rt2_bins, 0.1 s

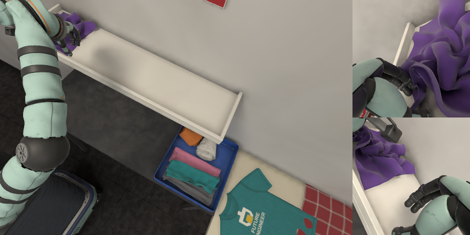R 571 -147 1297, 0 1 -100, 93 36 0, 34, tips 13 16 105, 18 62 106, 3 63 105. L 605 72 1214, 0 0 -100, -71 -70 0, 31, tips 13 -17 104, 17 -61 105, 3 -61 105. Base. Camera 272 -615 1776, 45 11 -89, 45 -89 12

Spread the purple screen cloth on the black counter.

0 128 128 128 128 128 128 148 128 128 128 128 128 128 128 128 128 128 128 128 128 128 128 164 128 125 128 128 130 128 128 129 128 128 128 128
